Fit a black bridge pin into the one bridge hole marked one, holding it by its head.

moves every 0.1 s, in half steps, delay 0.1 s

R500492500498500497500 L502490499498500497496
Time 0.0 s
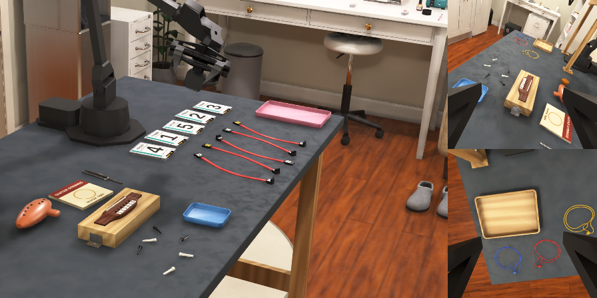C523 R396608470499600501538500592066 L483632648473538412405475518066

L501494487498506489500
L498500471499516479495
L493504448500530462500
L488504425499544446496
L485504412497554436500
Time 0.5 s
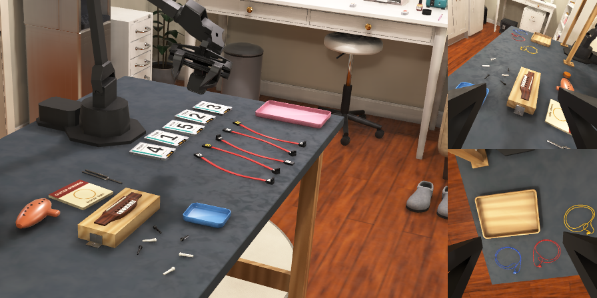C523 R396608470499600501538500592066 L482634644470542414405486527055

L486504405496558429496
L484506406492558427500
L485508408488558425497
L484508411486556424500
L486506414484556425496
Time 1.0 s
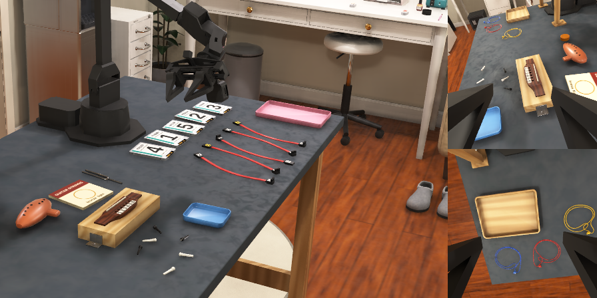C523 R396608470499600501538500592066 L478637627461556427426529561048

L486506417484556425500
L487508419482556426496
L485510420482558426500
L485510420480558427496
L485510420480558427500
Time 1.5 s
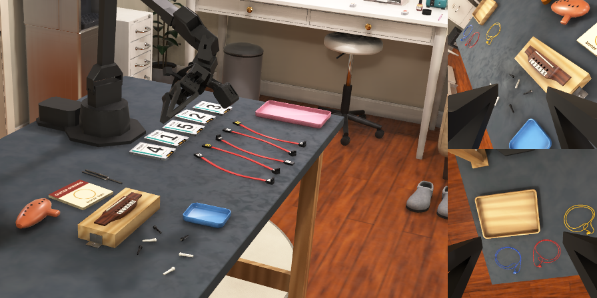C523 R396608470499600501538500592066 L475642612465568435478561576036

L486510421480558430496
L489510422480558430500
L489512422480560430500
L492514423480560430500
L492516423480560430500
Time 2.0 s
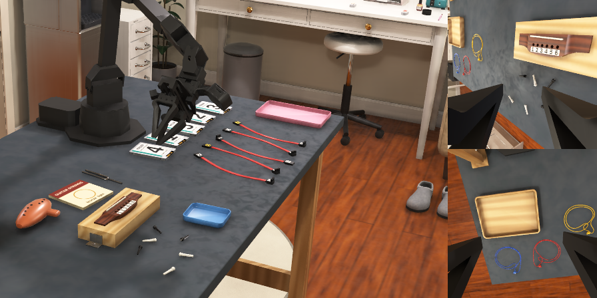C523 R396608470499600501538500592066 L472648598473575440540565564032

L492516423481560432500
L491518421483560431500
L488520420483560431500
L485526420484562432500
L486532421484562432500
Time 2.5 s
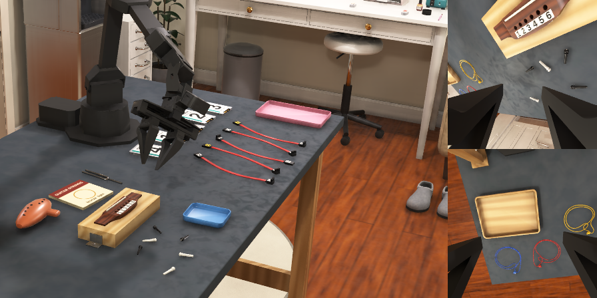C523 R396608470499600501538500592066 L470656584484580442587540530032

L489538422486562433500
L492542427489556441500
L492542430491548451500
L493538440494534468500
L496530453496520482500
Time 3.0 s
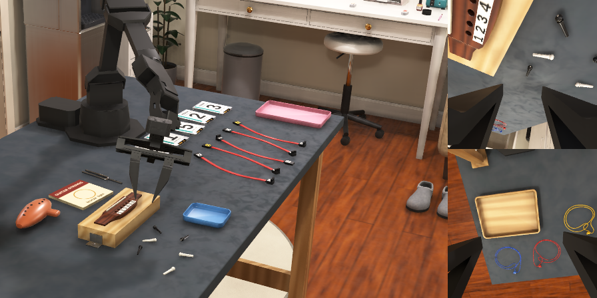C523 R396608470499600501538500592066 L468668572492582443600503491032

L499514465
L501498476
hold
hold
L498478482494502499492
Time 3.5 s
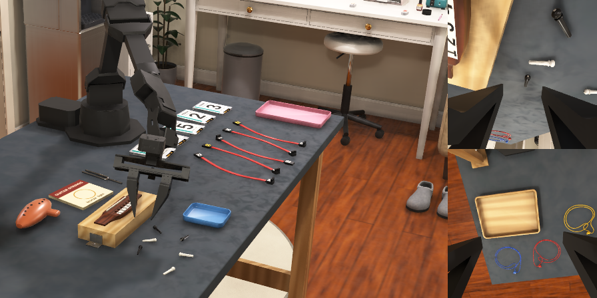C523 R396608470499600501538500592066 L468674569493582444599499486032

L500490467497504499500
L503504451500506500491
L503512444503506501500
L500510443501506502500
L498504452500506500500
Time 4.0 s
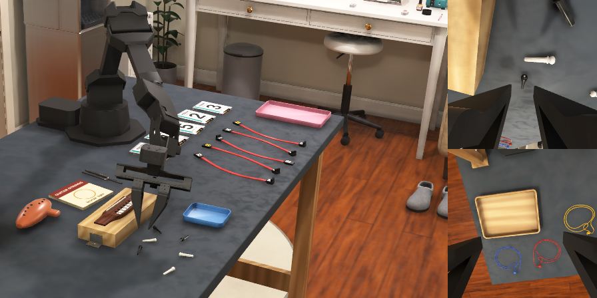C523 R396608470499600500538500592066 L468678563491584446599500483018

L497498462
L497490473
hold
hold
L498476485
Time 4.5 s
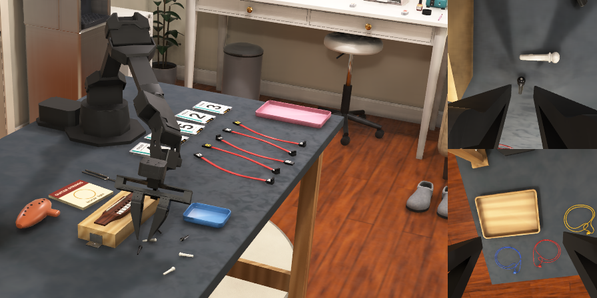C523 R396608470499600500538500592066 L468682559489585448598501481018

L498476485
L497482480
L497486476492500498500
L497488476
L493488478
L492490486494502499500
L490492492497502499500
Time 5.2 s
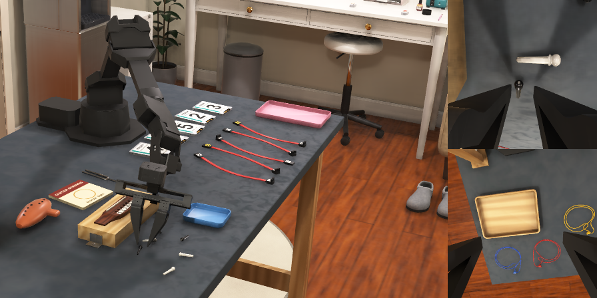C523 R396608470499600500538500592066 L468684558490585448598501482018

L490492495
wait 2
L496482493
L497474492494502499497
hold
L499472491
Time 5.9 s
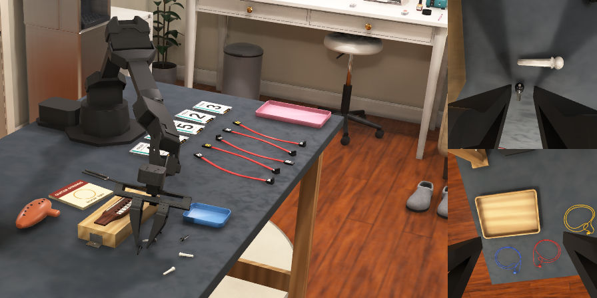C523 R396608470499600500538500592066 L468685558490585448598501481015

L500472493494500499497
hold
L500472493494500499497
hold
L500472493494500499497
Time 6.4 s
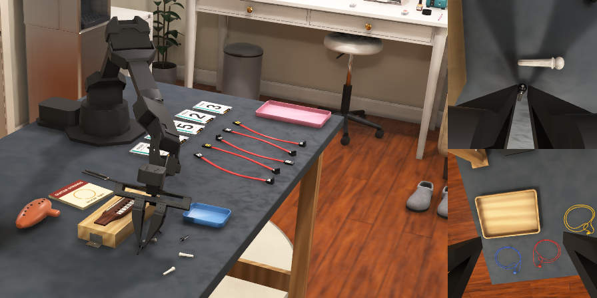C523 R396608470499600500538500592066 L468685558489585448598501481008

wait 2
L499468491
L500442488491500496500
L499412484488502496500
L499390484
L498378482
L500390481
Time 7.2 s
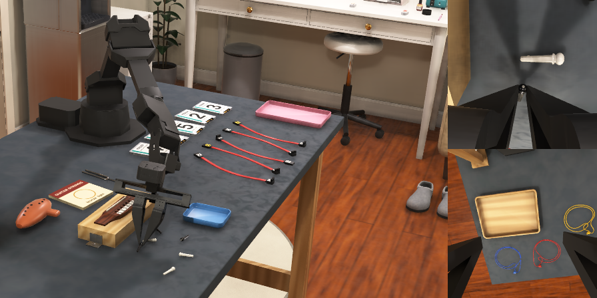C523 R396608470499600500538500592066 L468682558489585448598501481006

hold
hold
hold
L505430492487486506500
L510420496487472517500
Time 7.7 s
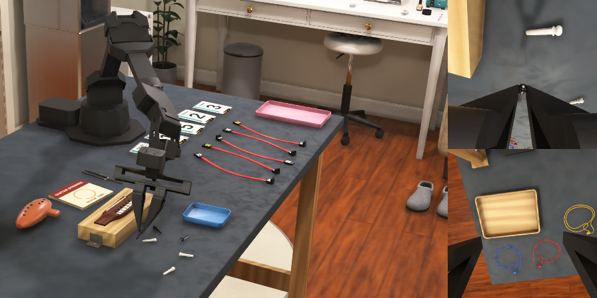C523 R396608470499600500538500592066 L468676558489585448598500480006

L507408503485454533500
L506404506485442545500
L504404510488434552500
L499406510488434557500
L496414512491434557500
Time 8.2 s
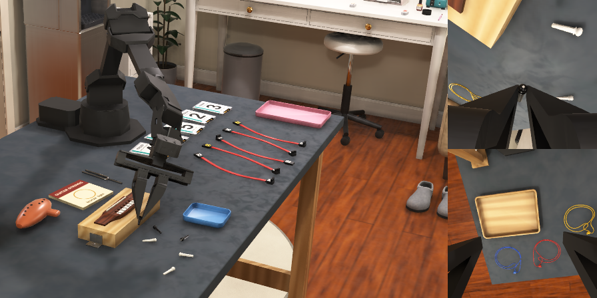C523 R396608470499600500538500592066 L467669559487581442597523510006

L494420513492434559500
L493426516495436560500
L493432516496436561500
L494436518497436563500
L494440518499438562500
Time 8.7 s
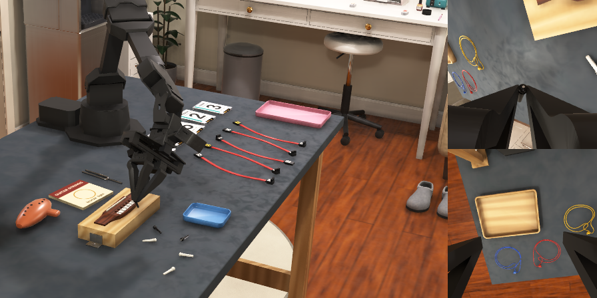C523 R396608470499600500538500592066 L465662563481575437564558550006

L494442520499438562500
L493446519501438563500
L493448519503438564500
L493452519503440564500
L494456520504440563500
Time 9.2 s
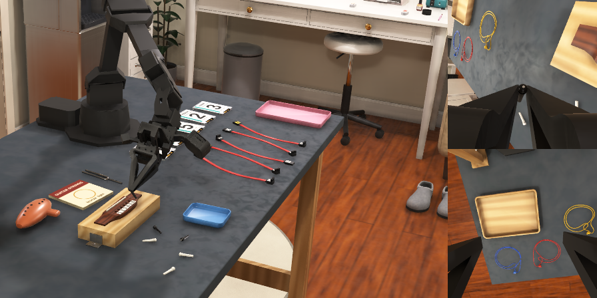C523 R396608470499600500538500592066 L462659567477570432506570571006

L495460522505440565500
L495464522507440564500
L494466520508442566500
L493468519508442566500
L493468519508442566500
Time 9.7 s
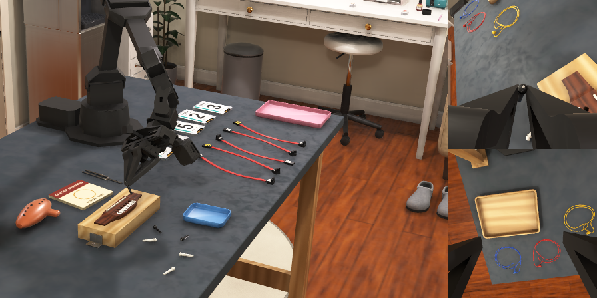C523 R396608470499600500538500592066 L459659572474566429447552567006

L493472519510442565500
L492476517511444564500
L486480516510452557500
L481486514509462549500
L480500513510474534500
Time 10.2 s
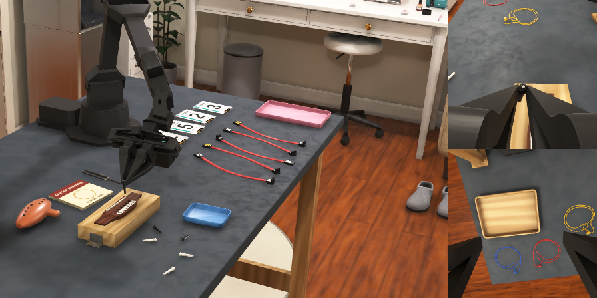C523 R396608470499600500538500592066 L456661576473563427410510542006

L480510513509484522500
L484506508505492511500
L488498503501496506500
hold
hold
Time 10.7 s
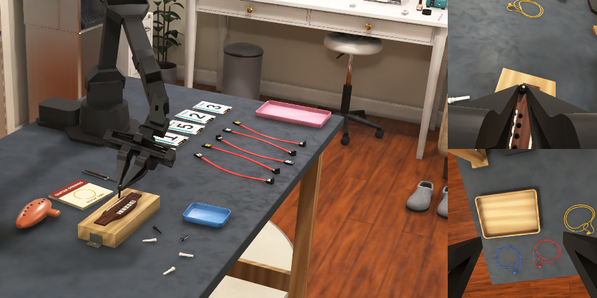C523 R396608470499600500538500592066 L454666579471564429405492531006

L491500496495500496500
L487512499494502490500
L484520501494502487500
L484520501497500488500
L488516500
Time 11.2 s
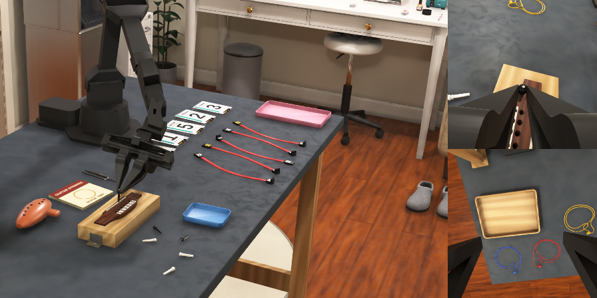C523 R396608470499600500538500592066 L453668579474564428405496531006

L492512498497500492500
L495506496
hold
L495494496
hold
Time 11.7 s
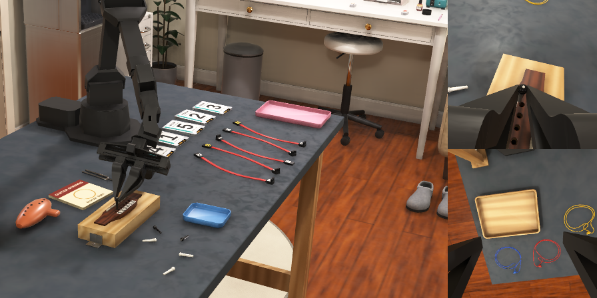C523 R396608470499600500538500592066 L452672580477565428405501531006

hold
L495492496
L493492497
L494494499
hold
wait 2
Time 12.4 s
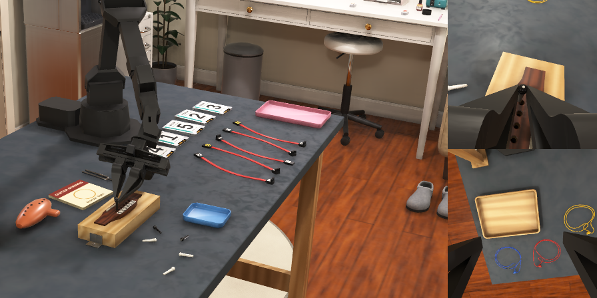C523 R396608470499600500538500592066 L452673580477565428405501531006

L496472493494502499500
L496460490492502498500
L496468490494502499500
L497478492496500500500
L498480489
L498480489
hold
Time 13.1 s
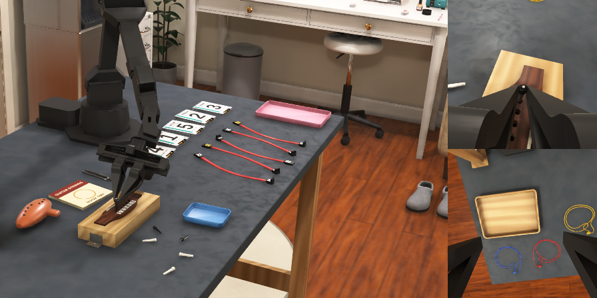C523 R396608470499600500538500592066 L452673580477566428405500531006

hold
L497482492
L497484492496502498500
L496492493499502498500
L494500494
L494500494500500500500
hold
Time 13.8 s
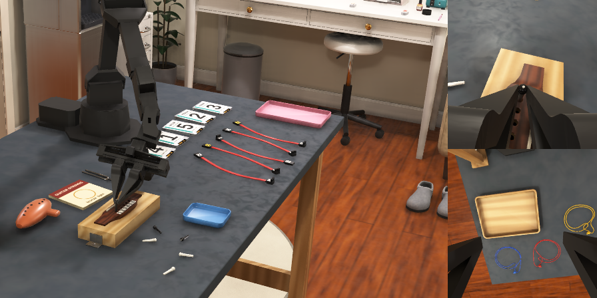C523 R396608470499600500538500592066 L451674580476566429405500531006

hold
hold
L497498495
L498508497500502500500
L499514498499500498500
L502516499501500497500
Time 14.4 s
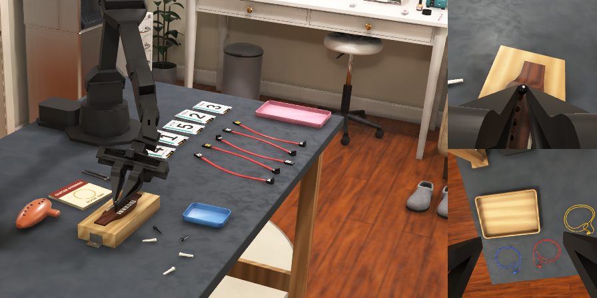C523 R396608470499600500538500592066 L451675580477566429405500531006

L502512499
L501502497499500498508
hold
hold
hold
